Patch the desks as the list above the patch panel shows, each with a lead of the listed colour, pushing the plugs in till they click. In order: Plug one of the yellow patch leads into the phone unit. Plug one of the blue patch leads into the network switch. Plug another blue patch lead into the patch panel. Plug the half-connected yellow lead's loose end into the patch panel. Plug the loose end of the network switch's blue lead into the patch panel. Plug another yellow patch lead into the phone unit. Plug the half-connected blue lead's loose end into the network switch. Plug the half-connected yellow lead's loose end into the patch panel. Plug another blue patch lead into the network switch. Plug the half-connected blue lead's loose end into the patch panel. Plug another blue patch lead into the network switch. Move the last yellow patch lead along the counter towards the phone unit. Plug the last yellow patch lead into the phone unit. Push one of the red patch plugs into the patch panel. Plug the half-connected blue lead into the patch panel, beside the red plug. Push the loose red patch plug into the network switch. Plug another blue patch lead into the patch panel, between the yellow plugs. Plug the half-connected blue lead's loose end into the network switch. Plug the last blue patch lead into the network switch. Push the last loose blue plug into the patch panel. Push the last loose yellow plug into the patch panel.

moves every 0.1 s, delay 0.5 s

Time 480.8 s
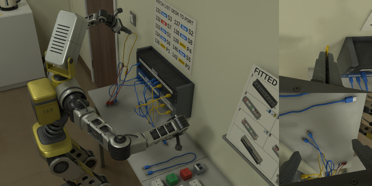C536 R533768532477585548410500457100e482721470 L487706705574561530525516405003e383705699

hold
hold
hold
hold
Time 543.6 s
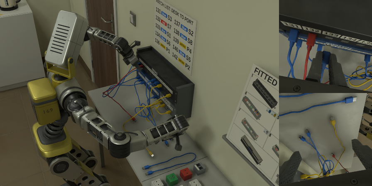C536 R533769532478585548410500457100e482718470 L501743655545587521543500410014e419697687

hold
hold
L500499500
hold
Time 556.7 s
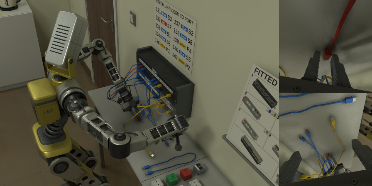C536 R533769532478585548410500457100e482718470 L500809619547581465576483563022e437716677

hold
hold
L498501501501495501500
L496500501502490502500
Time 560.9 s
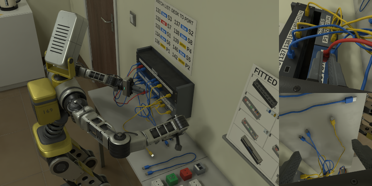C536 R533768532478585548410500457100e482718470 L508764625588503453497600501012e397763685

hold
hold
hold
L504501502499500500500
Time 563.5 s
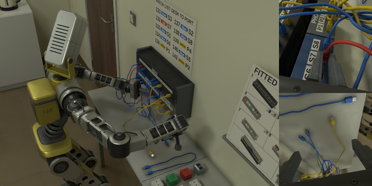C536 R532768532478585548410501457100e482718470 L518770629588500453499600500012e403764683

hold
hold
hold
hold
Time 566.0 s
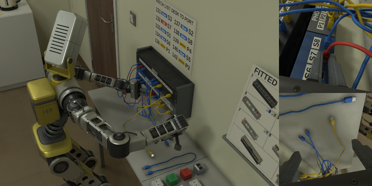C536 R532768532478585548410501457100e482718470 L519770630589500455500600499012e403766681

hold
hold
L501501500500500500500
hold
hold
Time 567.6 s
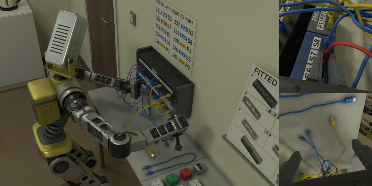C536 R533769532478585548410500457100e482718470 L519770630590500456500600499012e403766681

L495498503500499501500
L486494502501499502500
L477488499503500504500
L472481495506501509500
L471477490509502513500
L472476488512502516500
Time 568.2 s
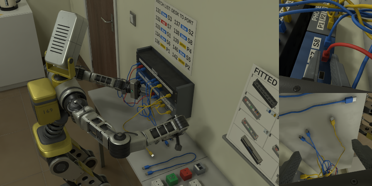C536 R533768532478585548410500457100e482718470 L519770630590500456500600499021e403766682

L474476488516502516507
L477478491520503514500
R500501501499499500480 L479480495523503512500
R499505504496499497500 L480480499525504509500e510453504
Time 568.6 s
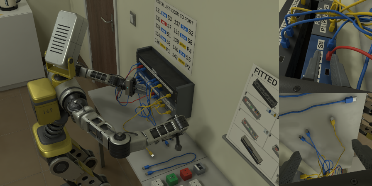C536 R532768532478585548410500457100e482718470 L510765630590509457492600504021e397759688

R497511509492498494468 L480481502525505506500e508458501
R496517513487497490500 L479482508524507505500
R496522517483496487483 L476483514523510506500
R495524519480495485500 L473482523521513507500
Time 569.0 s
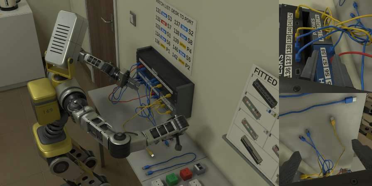C536 R533769532478585548410500457100e482718470 L498754625583541461470590530028e402730697

R495526520479496484483 L471482529519515508500
R495526521480496483500 L469482534518517509500
R496525521480496482500 L468483536518518509500
R496524522481497481500 L469485538516518508500
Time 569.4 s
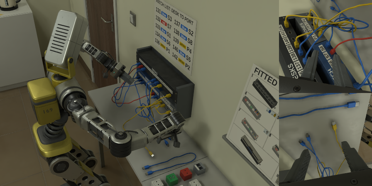C536 R531774536486593534412504453048e484717472 L489745627575561473466570563028e401714698

R498522523481498481500 L472489541515517507500
R502521526482498481500e528502554 L476494545513516505500
R507519530484498482500 L479498548512515503500e472506498
R512515533486499484500 L482503550510514502500
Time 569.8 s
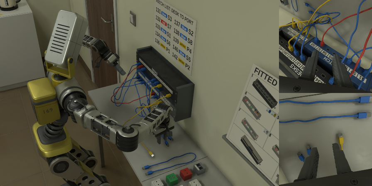C536 R529784544505600507416508447028e490717478 L477739638563574477474548584028e390709699

R514511533488500486500 L484505550509514500500
R513510527491500490500 L484509551508513501500
R510505520494499493500 L484507550509513501500
R505502510 L485507546509513500500
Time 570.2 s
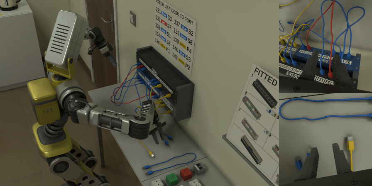C536 R528794554533592481422515440028e502718498 L464734655549585481494525597028e378710699

R502501503499500499500 L487506542508511500500
L490505534506508501500
L493504523505506501500
L497502511
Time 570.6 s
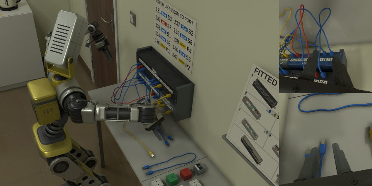C536 R534800567551579465426520436028e508721523 L456736676544588482515512598028e366714698

R500500500 L499500504
hold
hold
hold
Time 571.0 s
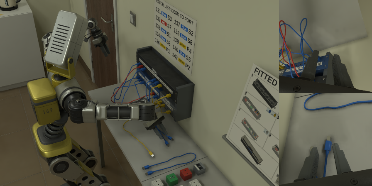C536 R535800570554576464427522435028e508723527 L450738694540590485531502595028e362716697

hold
L501501500
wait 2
R500501500500500501497
R503507498501501504500
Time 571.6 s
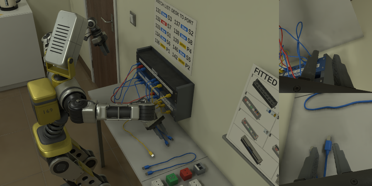C536 R535800570554576464427522435028e508723527 L450739697540591486533500594028e361716697

R506514495502501507500
R508518494502501507500
R507519495502501507500 L501500500
R505517496
R504512497
hold
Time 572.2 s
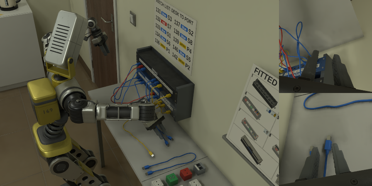C536 R535801570553577465427521436025e508723527 L450739697540591486533500594028e361716697

R499501499
hold
R500500499500500500475
hold
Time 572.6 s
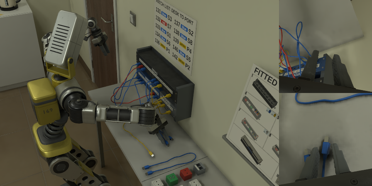C536 R538809568547582467425517437025e508727525 L450739697540591486533500594028e362716697

R500500500
hold
hold
hold
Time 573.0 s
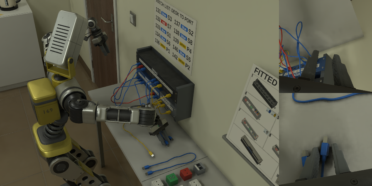C536 R538810568546582467424517437025e508727525 L450739697540591486533500594028e361716697

R495499498500498500500
R489497496500495500500
R482495494499492500500
R476494492499489500500e499497483
R473491492501487499500e497501475 Le500500500
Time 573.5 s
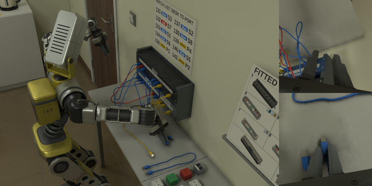C536 R538810568546582467424517437012e508727525 L450739697540591486533500594028e361716697

R474488492503487499500
R477484496506486499500
R481479501510486500500
R487471506514485501500
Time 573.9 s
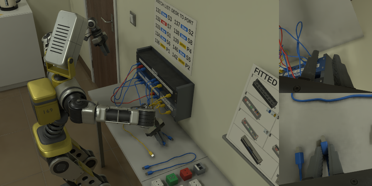C536 R532808566549582470431516430012e508726521 L450739697540591486533500594028e362716697

R492464510517484501500
R494457514517482502500e478483453
R494453517516481504500e476482457
R494450518515480506500e475484465
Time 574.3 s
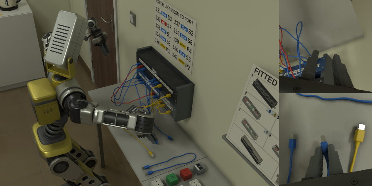C536 R522802563555582487447523418012e506725510 L450739697540591486533500594028e362716697

R494449518514479506500
R495451519514479504500
R496455518514480502500
R498462517516483499500
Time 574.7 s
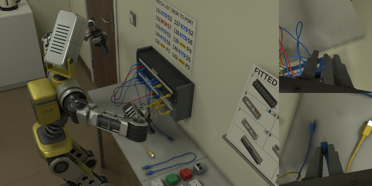C536 R518786568552583521467542415012e499718491 L450739697540591486533500594028e361716697

R500468517519487496500
R503475516522491495500
R504480515524494495500
R504482514525495496500
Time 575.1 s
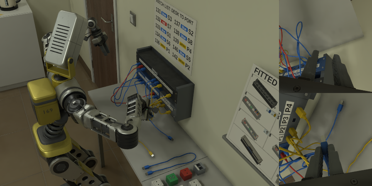C536 R515762577533577554492560420012e488713476 L450739697540591486533500594028e361716697

R504483514525496498500
R505486512520498501500
R505490511515499504500
R505492511513500505500
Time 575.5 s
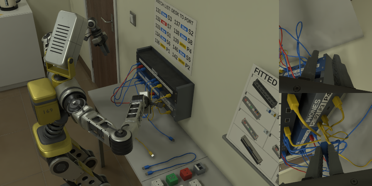C536 R516750584527554580507582443012e482717470 L450739697540591486533500594028e361716697

R506496511511500505500e507510506 Le500499500
R507498510509500505500e507519507 Le500499500
R508500510508499505500e506524508
R509499512509500504500e506528509
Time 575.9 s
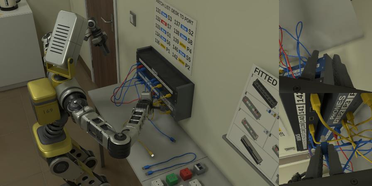C536 R518745589524530592509594467012e482718470 L450739697540591486533500594028e361716697

R511501515509500503500
R513502515509500501500
R511501512508500500500
R508501508506501499500
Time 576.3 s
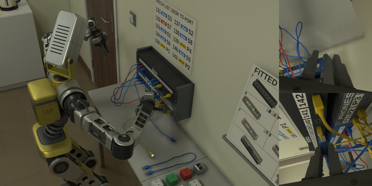C536 R521743594522516596500599483012e485725473 L450739697540591486533500594028e361716697

R504500504
hold
hold
hold
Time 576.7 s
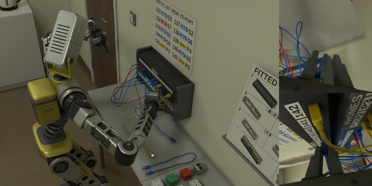C536 R525743599521506598498600495012e487737478 L450739697540591486533500594028e361715697

R503500502501500499500
R506500504
R507501504
R507500503
R506499503
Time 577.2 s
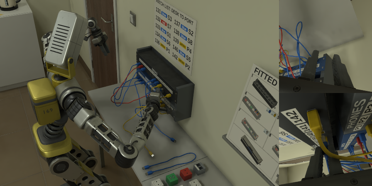C536 R527744601522502597499600499012e487743480 L450739697540591486533500594028e361715697

R506499502
hold
hold
hold
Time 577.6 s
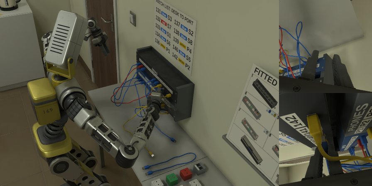C536 R529744602522501597499600499012e488745482 L450739697540591486533500594028e361715697

hold
hold
R506500501
R508500502
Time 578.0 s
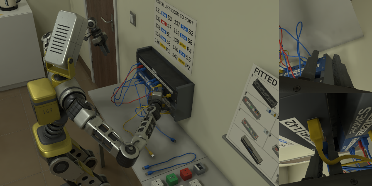C536 R530744603522501598500600499012e489746483 L450739697540591486533500594028e361715697

R510500503
R511500503
R513500504
R514500504
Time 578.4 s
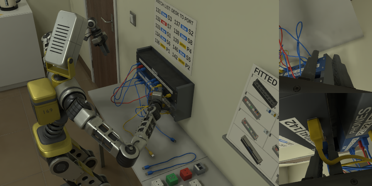C536 R530744603522501598500600499012e489746483 L450739697540591486533500594028e361715697

R513500504
R511500504501502500500
R507500502
R504500500
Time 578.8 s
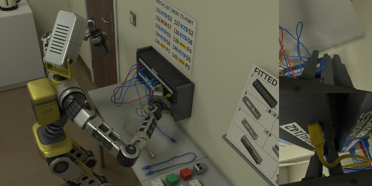C536 R531744603521501598499600499012e489746484 L449739697540591486533500594028e361715697

hold
hold
hold
hold
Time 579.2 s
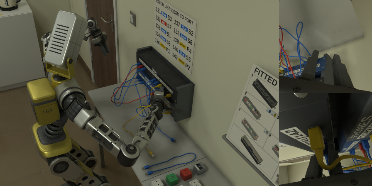C536 R532744604520500598499600500012e489747485 L449739697540591486533500594028e361715697

hold
R501501500500500500500
hold
hold
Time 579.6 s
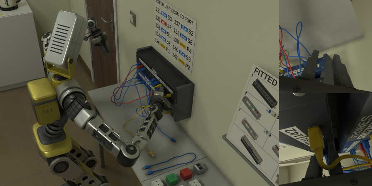C536 R532744604521500598499600500012e489747485 L450739697540591486533500594028e361715697

hold
R500500500500500500500
hold
hold
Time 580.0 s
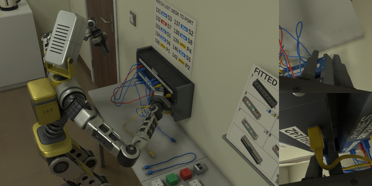C536 R532744604521500598499600500012e489747485 L450739697540591486533500594028e361715697

hold
R500500500500500500510
R500500500500500500509
hold
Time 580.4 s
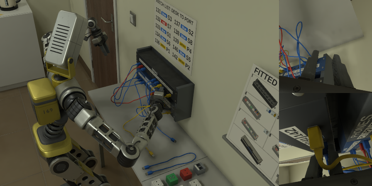C536 R532744604521500598499600501012e489748485 L450739697540591486533500594028e361715697

hold
R501500499
R502500495
R502500490499501499500
R498500482
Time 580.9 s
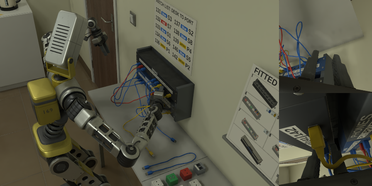C536 R531744604521500598499600501021e489747485 L450739697540591486533500594028e361715697

R493500474500500500500
R490502466499500502500
R489505462496500503507
R492512464492500507500
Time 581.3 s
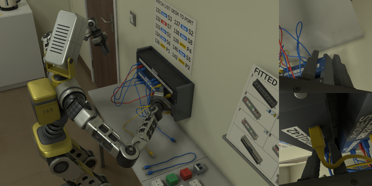C536 R532744602521500598499600500021e489748484 L450739697540591486533500594028e361715697

R495519468488500511500
R500526474484501515500
R504531477481502517500
R507534477479502519500
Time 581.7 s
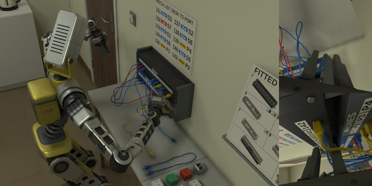C536 R529744590523502597498600498021e482746476 L450739697540591486533500594028e361715697

R508535476478502520500
R508535477478503520500
R508535479479503519500
R510535485480502519500
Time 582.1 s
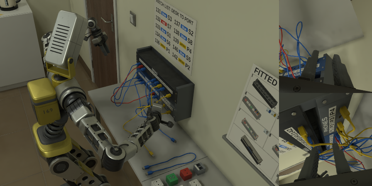C536 R528753577521525594480596479028e476732466 L450739697540591486533500594028e361715697

R514536492480502518500
R520537501481502517500
R525537508482502516503
R526536514484501515500
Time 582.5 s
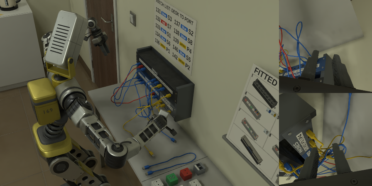C536 R531768567512558580454575452028e478729467 L450739697540591486533500594028e361715697

R525532516486501512500
R520525513489501509500
R514517509492501506500
R507509505496500503500
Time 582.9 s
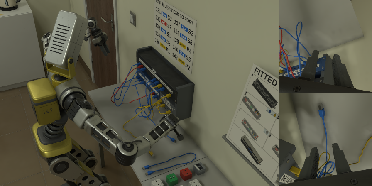C536 R538784565496580560436544437028e488737478 L450739697540591486533500594028e361715697

hold
hold
R500501500500501500493
R500507500498503502500
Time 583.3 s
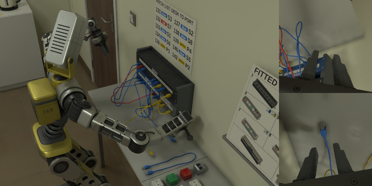C536 R548796571482588544430520432031e500743501 L450739697540591486533500594028e361715697

R500513501497505503500
R499519504497505503500
R498522506498504502500
R497520506499502501500
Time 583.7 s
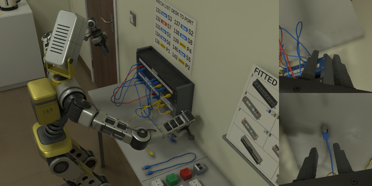C536 R549798571480589542430517431031e501743506 L450739697540591486533500594028e361715697

R497515505
R498511504
R499508502
hold
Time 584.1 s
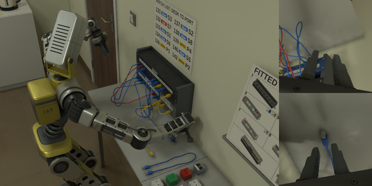C536 R549804573479589540425511435024e502745509 L450739697540591486533500594028e361715697

R500501501
R500500501500500500476
hold
hold
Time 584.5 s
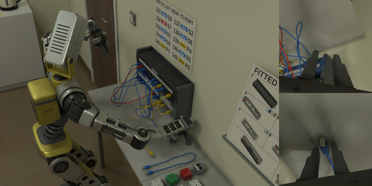C536 R548810574479589540424511436024e501748511 L450739697540591486533500594028e361715697

hold
hold
hold
R496496497497502503500
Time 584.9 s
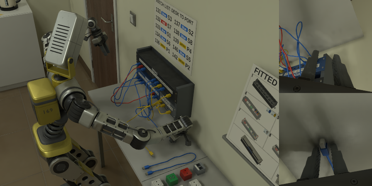C536 R548811575479589540424511436013e501748512 L450739697540591486533500594028e361715697

R492493494494505506500
R487490492491509509500
R483491491489511512500
R482493491488513515500
R482495492488514518500
R484497493489515519500
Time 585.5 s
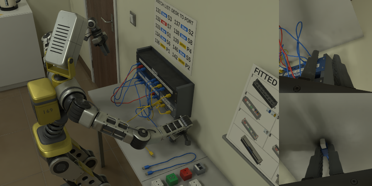C536 R546810574477590537422507437012e501748512 L450739697540591486533500594028e361715697

R486498494490515519500
R487499495490515519500
R487499495491516519500
R488499495491516518500
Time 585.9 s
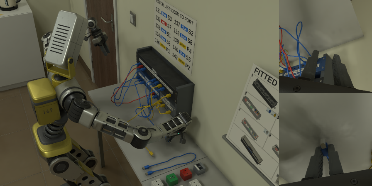C536 R539806570466590528414482453012e502746511 L450739697540591486533500594028e361715697

R488499495491516518500
R488499496491516519500
R489499496491516519500
R489499496491516519500
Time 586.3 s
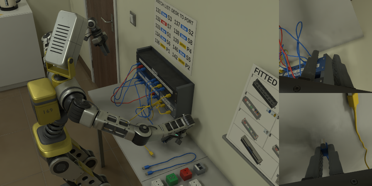C536 R533805568447581524415452478012e503746516 L450739697540591486533500594028e361715697

R489499496491516519500
R489500497492514517500
R490502497493512514500
R492504497494509510500
